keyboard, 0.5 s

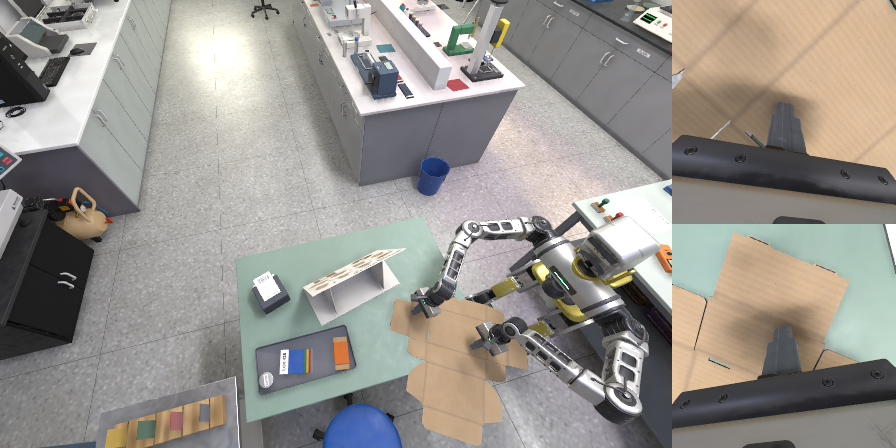R 323 1219 362, -32 94 -10, -31 0 95, 0. L 539 1224 226, -33 94 -11, -31 0 95, 0. Base. Camera 1241, -1 83 55, 100 1 0

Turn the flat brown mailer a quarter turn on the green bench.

R> d3 f10 w7 L> a2 r1 s2
